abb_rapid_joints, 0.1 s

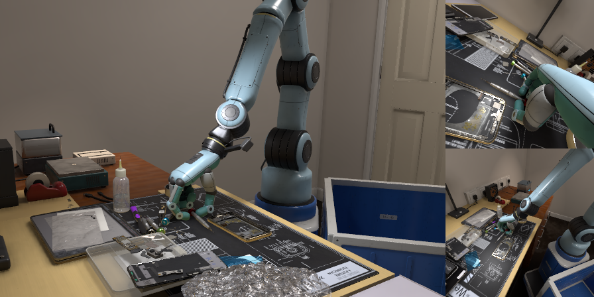R joints -69 -11 25 131 72 -13 -47, 438 431 -5, -5 10 -99, 74 67 3, 5, tips 21 39 127, 21 73 130, 8 52 88, -12 48 78, -25 46 71. Camera 180 1314 361, 21 -96 -21, -98 -21 2
MoveAbsJ [-69.0,-10.5,25.3,131.4,72.4,-12.6,-47.0], vmax, fine, tool0;
g_MoveTo 5.4;
Set_thumb [20.8,39.1,127.4];
Set_index [21.2,72.7,129.7];
Set_middle [7.6,51.9,88.1];
Set_ring [-11.6,47.8,78.3];
Set_little [-25.5,46.4,70.8];

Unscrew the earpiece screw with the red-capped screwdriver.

g_MoveTo 5.7;
Set_thumb [20.8,38.9,127.8];
Set_index [21.1,72.5,129.7];
Set_middle [7.3,52.2,87.9];
Set_ring [-11.6,47.7,78.3];
Set_little [-25.2,46.4,70.9];
